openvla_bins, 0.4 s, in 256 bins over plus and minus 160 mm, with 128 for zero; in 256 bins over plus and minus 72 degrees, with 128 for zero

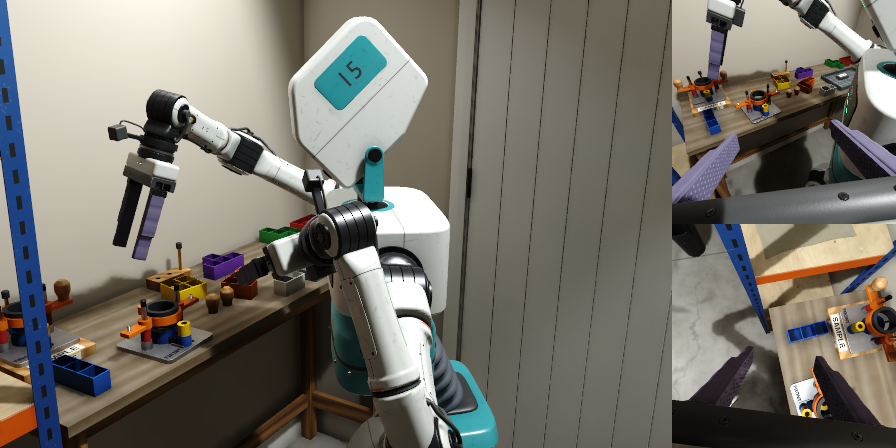R -375 41 1249, -28 96 6, -61 -22 76, 84. L -86 62 1090, -38 21 90, 85 -30 43, 128. Base. Camera 1515, 0 -96 -28

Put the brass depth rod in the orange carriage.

123 103 183 129 134 128 88 128 128 128 128 128 128 255 128 128 128
